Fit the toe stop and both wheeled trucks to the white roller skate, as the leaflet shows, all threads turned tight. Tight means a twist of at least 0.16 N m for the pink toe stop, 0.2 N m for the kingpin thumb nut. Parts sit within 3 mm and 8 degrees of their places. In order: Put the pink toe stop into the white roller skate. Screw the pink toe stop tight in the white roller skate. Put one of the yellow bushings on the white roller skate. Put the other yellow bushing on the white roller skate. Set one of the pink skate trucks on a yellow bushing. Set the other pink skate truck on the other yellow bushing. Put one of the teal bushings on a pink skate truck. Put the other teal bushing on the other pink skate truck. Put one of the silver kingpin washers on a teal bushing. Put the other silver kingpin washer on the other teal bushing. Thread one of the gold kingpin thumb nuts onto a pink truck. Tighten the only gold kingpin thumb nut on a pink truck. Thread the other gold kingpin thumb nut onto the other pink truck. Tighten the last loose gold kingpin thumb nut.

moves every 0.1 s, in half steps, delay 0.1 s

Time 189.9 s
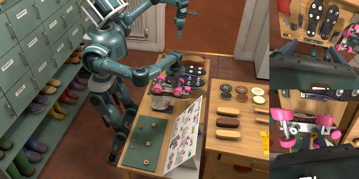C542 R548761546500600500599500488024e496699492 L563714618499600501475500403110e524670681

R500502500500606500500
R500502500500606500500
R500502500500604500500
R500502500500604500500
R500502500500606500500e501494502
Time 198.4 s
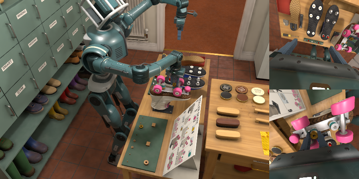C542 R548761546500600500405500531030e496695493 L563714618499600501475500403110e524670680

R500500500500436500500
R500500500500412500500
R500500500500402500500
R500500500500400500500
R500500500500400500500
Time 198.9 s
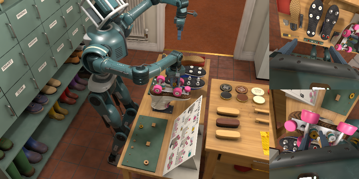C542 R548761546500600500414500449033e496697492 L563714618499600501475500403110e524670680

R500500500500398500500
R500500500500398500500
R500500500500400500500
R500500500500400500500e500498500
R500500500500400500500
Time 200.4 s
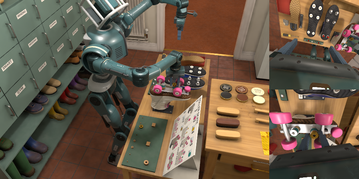C542 R548761546501600500599499517033e496699492 L563714618499600501475500403110e524670680

R500500500500398500500
R500500500500404500467
R500500500500428500500
R500500500498454501500
R500500500498476501500
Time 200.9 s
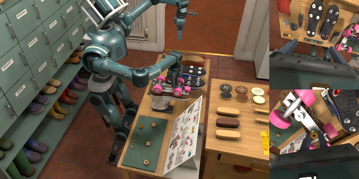C542 R548761546500600500558500581026e496700492 L563714618499600501475501403110e524670680

hold
R500500500500500500500
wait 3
R500500500500516500500
R500500500500536500500
R500500500500568500500
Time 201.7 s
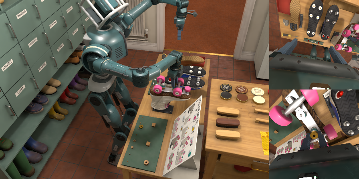C542 R548761546500600500564500577026e496700492 L563714618499600501475500403110e524670680

R500500500500596500500
R500500500500606500500e502492503
R500500500500608500500
R500500500500610500500
R500500500500608500500
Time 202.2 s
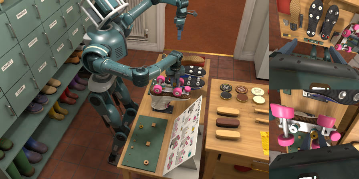C542 R548761546500600500600500496026e496699492 L563714618499600501475500403110e524670680

R500500500500594500500
R500500500500578500500
R500500500500572500500
R500500500500572500500
R500500500500572500500
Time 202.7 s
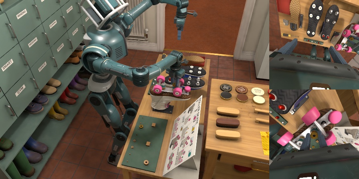C542 R548761546500600500565500424026e496699492 L563714618499600501475500403110e524670681

R500500500500570500500e500494500
R500500500500570500500
R500500500500572500500
R500500500500572500500
R498500501500572500500
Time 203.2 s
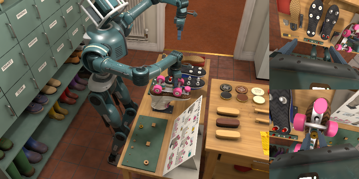C542 R548761546500600500502500400026e496698492 L563714618499600501475501403110e524670681

R498500501500572500500
R498500501500570500500
R498500501500570500500e501494502
R498500501500572500500
R498500501500572500500
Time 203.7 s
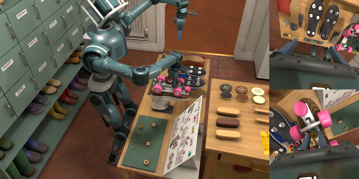C542 R548761545500600500433500425026e496697492 L563714618499600501475501403110e524669681

R498500501500570500500
R498502501500572500500
R498502501500572500500
R500502500500572500500e498490501
R502502499500568500500
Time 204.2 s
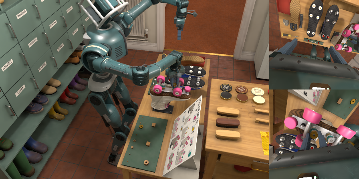C542 R548762546500600500403500477025e496696492 L563714618499600501475500403110e524670681

R500500500500552500500
R499500498500534500500
R500500500500490500500
hold
hold
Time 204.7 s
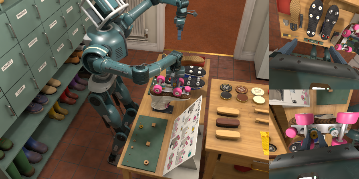C542 R548762546500600500400500501024e496696493 L563714618499600501475500403110e524671680

hold
hold
R500500500500510500500
R500500500500522500500
R500500500500528500500
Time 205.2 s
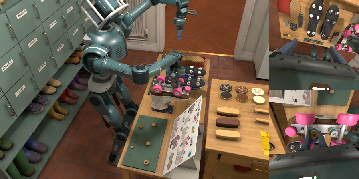C542 R548762546500600500400500507024e496696493 L563714618499600501475500403110e524671680

R500500500500528500500
R500500500500520500500
hold
hold
R499500498500506500500
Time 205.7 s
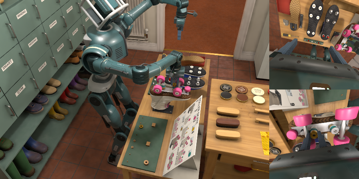C542 R548762546500600500402500519024e496696493 L563714618499600501475500403110e524671680

R499500498500510500500
R499500498500512500500
R499500498500512500500
hold
hold
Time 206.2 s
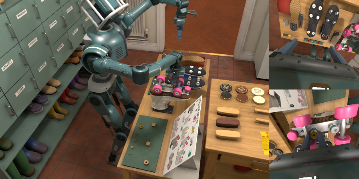C542 R548762546501600500403500524024e496696492 L563714618499600501475500403110e524671680

R500500500500504500510
hold
hold
R500500500
R500498500
R500484500498502501500
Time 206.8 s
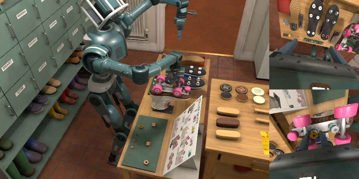C542 R548762546501600500403500526034e496696492 L563714618499600501475500403110e524671680

R496466498
R478456486
R457454469501500502509
R436466454
R419484444500498500500
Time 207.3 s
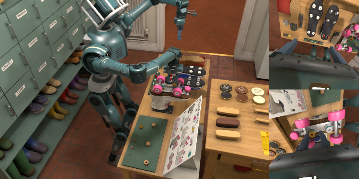C542 R539751540500600500404500527043e489690484 L563714618499600501475500403110e524671680

R417506444500490500500
R421524446500476503500
R432536455500448503500
R444540461500424500500e449520465
R450544467500412500500e453518472
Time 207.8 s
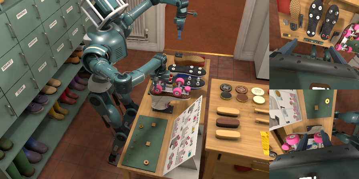C542 R520756527500600500400500498043e471694469 L563714618499600501475500403110e524671680

R454546469501410502500e456522475
R457550469501410502500e458524478
R458554471500410500500e456522479
R459556473500410500500e462520485
R463556475500410500500
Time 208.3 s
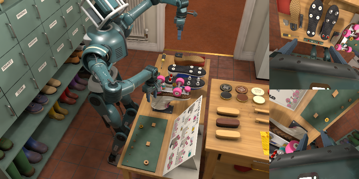C542 R507772518499600500443500418043e459700463 L563714618499600501475501403110e524671680

R466558475500410500500
R465562478500410500500
R468562479500410500500
R471562479500410500500
R472564481500410500500e484510494
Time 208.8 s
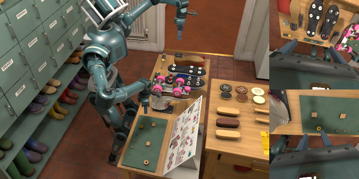C542 R497789512499600500525500403043e451706461 L563714618499600501475500403110e524671680

R473564482500412500500e492512499
R480558485500420500500e493512497
R482552488502432499500e498512501
R486546490500458500500
R490538492500482500500
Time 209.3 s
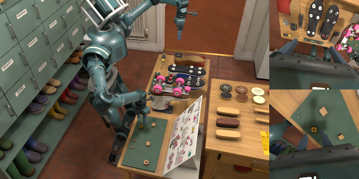C542 R492804508500600500579500439043e450709461 L563714618499600501475501403110e524671680

R493526497e496516501
R497514500e493516500
Re496510501
hold
R502500499
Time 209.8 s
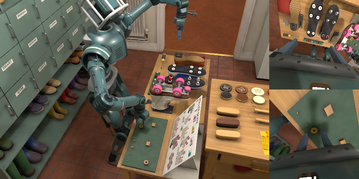C542 R491808507500600500581500441043e449712461 L563714618499600501475500403110e524671680

hold
R500500500
hold
R500502500
R500510500
R501520502
R501526502
R500530503
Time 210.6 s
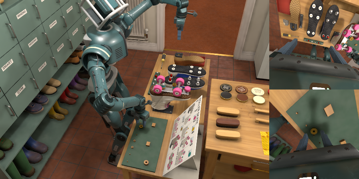C542 R491812508500600500581500441043e451714461 L563714618499600501475500403110e524671680

R501526502
R500518500
R500512500
hold
R500502500
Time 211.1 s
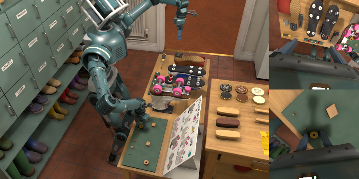C542 R491817508500600500581500441043e453717462 L563714618499600501475500403110e524671680

R500502500500500500460
R500500500500500500460
R500500500500500500460
R500500500500500500466
R500500500
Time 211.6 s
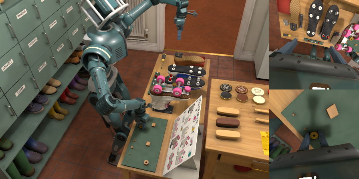C542 R491817508500600500581500441024e453717462 L563714618499600501475500403110e524671680

hold
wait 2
R500484500
R500468500500496500500
R501454502500478500500
R504444502500456500500
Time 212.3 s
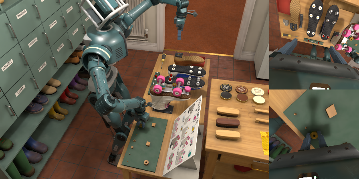C542 R491811508500600500585500447024e451714461 L563714618499600501475500403110e524671680

R506438505500436500500
R509436509500422500500e498466497
R511438512500418500500e503464498
R514438512500416500500e504468499
R515438514498414501500e510472500
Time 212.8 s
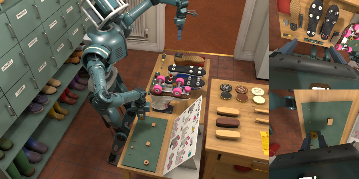C542 R494793511500600500599500516024e450705460 L563714618499600501475500403110e524671680

R517440517498416501500e511472502
R518440519501416502500e516472506
R519440521501414502500e520472508
R520444522500416500500e524474510
R523446526500416500500e526472509
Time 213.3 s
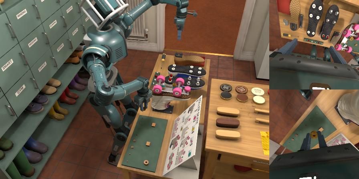C542 R499777516500600500556500583024e454697462 L563714618499600501475501403110e524671680

R524446527500416500500e527470510
R527446528500416500500e533470516
R528448529500416500500e534472518
R529450531500416500500e535474519
R530452533500416500500e538478522
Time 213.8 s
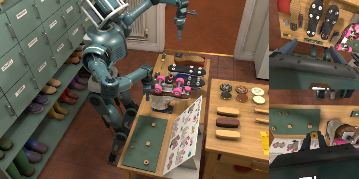C542 R506762524500600500479500598024e463689466 L563714618499600501475501403110e524671680

R534454538500420500500e539474524
R543452548500448500500
R554450560500476500500
R563464568
R564484570
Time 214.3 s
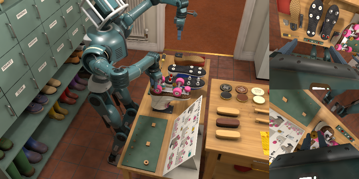C542 R519749538500600500441500581024e479682477 L563714618499600501475501403110e524671680

R556508563e563496559
R546528551
R532538531
R517536517
R509524509
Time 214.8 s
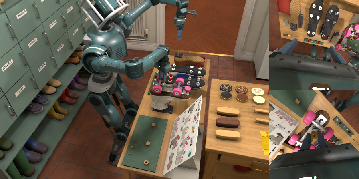C542 R530756550500600500442500581024e491685489 L563714618499600501475501403110e524671680

R502514503
R500506500
hold
hold
R499502498
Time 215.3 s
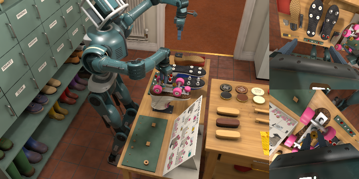C542 R530758551500600500442500581024e492686489 L563714618499600501475500403110e524671680

R500504497
R500506497
R500510500
R500510500
R500508500
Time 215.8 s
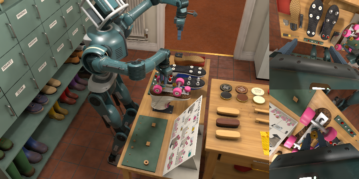C542 R531760550500600500442500581024e492687489 L563714618499600501475500403110e524671680

R500500500
hold
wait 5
R499500498
R499502498
R497504500
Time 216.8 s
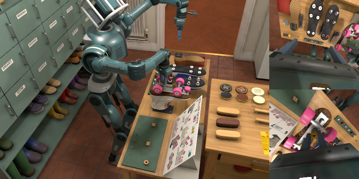C542 R530760550500600500442500581024e492687489 L563714618499600501475500403110e524671680

hold
R498504501
hold
R501504502
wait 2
R503502500
hold
R504502499
R503502498
hold
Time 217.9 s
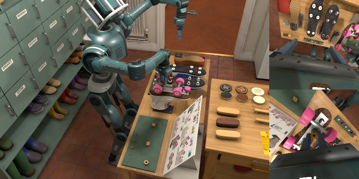C542 R530760551500600500442500581024e492687489 L563714618499600501475500403110e524671680

R502502496
hold
R500502497
R502504499
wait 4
R500504500
hold
hold
R500504500501504502500
R500504500501518502500
R500504500500538500500
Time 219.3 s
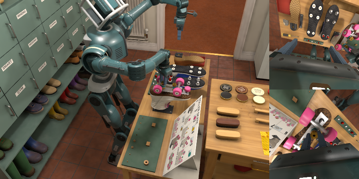C542 R530760551500600500450500587024e492687489 L563714618499600501475500403110e524671680

R500502500500564500500
R500502500500584500500
R499504498500592500500
R499504498500592500500
R499502498500592500500
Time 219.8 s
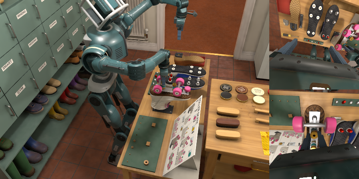C542 R530760551500600500528500596024e492686489 L563714618499600501475500403110e524671680

R499502498500592500500
R499504498500592500500
R499504498500592500500
R499504498500592500500
R497504500500592500500
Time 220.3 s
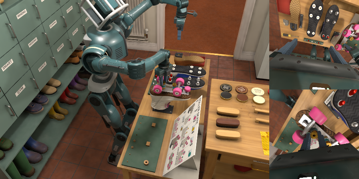C542 R530760551500600500592500540024e492685490 L563714618499600501475500403110e524671680

R497504500500590500500
R497502500500590500500
R497502500500592500500
R497502500500592500500
R497502500500592500500
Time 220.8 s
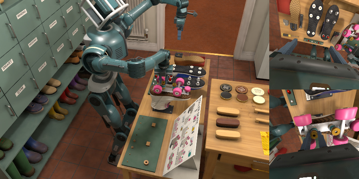C542 R530760551500600500590500455024e492683490 L563714618499600501475500403110e524671680

R497504500500592500500
R497504500500592500500
R498504501498592501500
R498502501498592501500
R498504501500592500500
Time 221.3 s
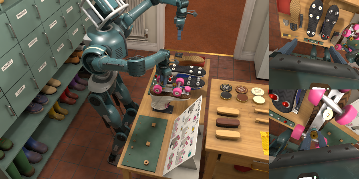C542 R530760551500600500522500403024e492681491 L563714618499600501475501403110e524671680

R500504500500592500500
R500504500500590500500
R500502500500590500500
R500502500500592500500
R500504500500592500500
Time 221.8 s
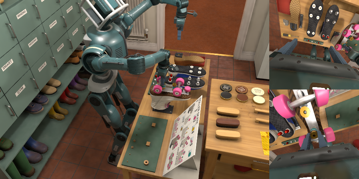C542 R530760551500600500440500420024e492679492 L563714618499600501475500403110e524671680

R500504500500592500500
R500504500500592500506
R500504500500592500500
R500504500500592500500
R499502498500582500500
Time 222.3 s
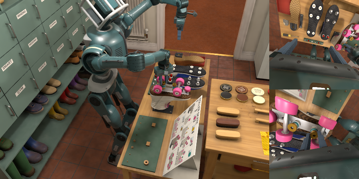C542 R530761551500600500401500486024e492676494 L563714618499600501475501403110e524671680

R499502498500562500500
R500502500498538501500
R500502500498518501500
R500502500500504500500
hold
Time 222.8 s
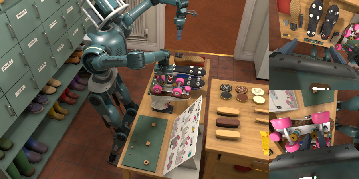C542 R530761551500600500402500519024e492675495 L563714618499600501475500403110e524671680

hold
R500500500500484500510
R499498498500462500509
R500498500500434500500
R500500500500408500500
R500500500500396500500
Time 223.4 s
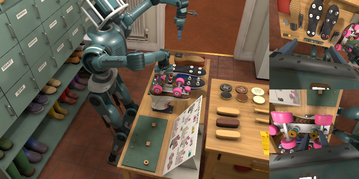C542 R530760551500600500402500482033e492677493 L563714618499600501475500403110e524671680

R500500500500396500500
R500500500500396500500
R501500502500396500500e500512493
R500500500500394500500
R500500500501394502500
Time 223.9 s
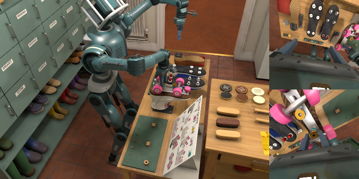C542 R530760551500600500462500407033e492682491 L563714618499600501475500403110e524671680

R500500500501394502500e500508497
R500500500500396500500
R500500500502396499500
R500500500502394499500
R500500500500394500500
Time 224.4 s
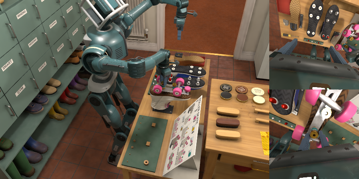C542 R530760550500600500558500419033e492685489 L563714618499600501475500403110e524671680

R500500500500396500500
R501500502500396500500e500508497
R500500500500396500500
R500500500500394500500
R500500500500394500500e500504500
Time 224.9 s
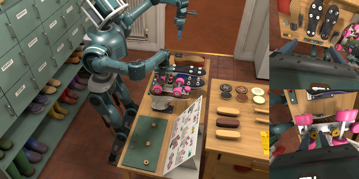C542 R530760551500600500600500505033e492688489 L563714618499600501475500403110e524671680

R500500500500396500500
R500500500500396500500
R500500500500396500500
R500502500500394500500
R500500500501394502500e500506497
